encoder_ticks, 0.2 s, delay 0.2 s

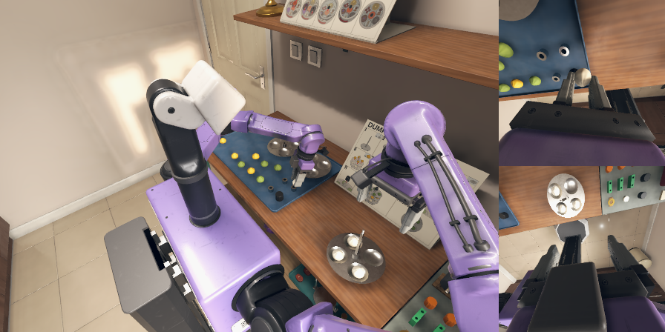R joints 152 54 67 112 0 -131 104, 370 -210 398, 0 0 -100, 0 -100 0, 94. L joints 95 42 79 96 62 116 -8, 478 188 111, -23 10 -97, -38 -92 0, 29. Torso joints 766. Base. Camera -27 -378 863, 36 66 -66, 83 -54 -10
3772,2657,2812,3319,2049,561,3226,94,3134,2524,2944,3141,2752,3365,1960,29,766,0,0,2048

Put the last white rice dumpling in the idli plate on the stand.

3772,2658,2812,3319,2049,561,3226,94,3129,2510,2949,3134,2755,3361,1970,28,766,0,0,2048
